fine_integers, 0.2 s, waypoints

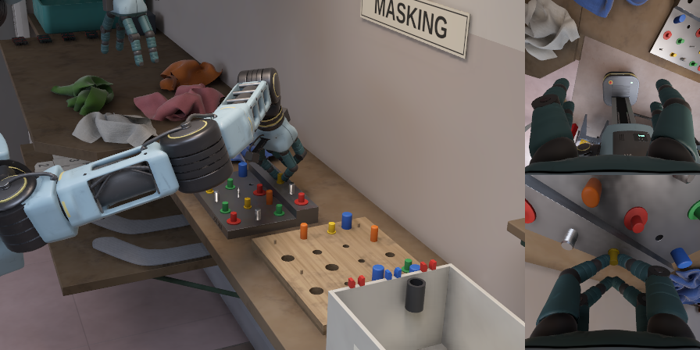R 644 -207 60, 42 11 -90, -25 97 0, 5, tips 18 -9 130, 19 12 131, -19 4 130, -19 -5 130. L 487 103 271, 0 0 -100, 0 -100 0, 112, tips 19 66 131, 19 -66 131, -19 -66 131, -19 66 131. Base. Camera -342 -1242 667, 61 68 -40, 75 -67 0
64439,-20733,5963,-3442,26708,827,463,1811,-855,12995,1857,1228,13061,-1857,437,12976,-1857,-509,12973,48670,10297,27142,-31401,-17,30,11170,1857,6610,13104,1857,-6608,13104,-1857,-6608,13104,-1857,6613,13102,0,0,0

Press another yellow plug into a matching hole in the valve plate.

64444,-20790,5884,-3436,26701,807,0,1711,-855,12995,1857,1128,13061,-1857,537,12976,-1857,-409,12973,48635,10308,27139,-31407,-17,17,11170,1857,6610,13104,1857,-6608,13104,-1857,-6608,13104,-1857,6614,13102,2,20,-2
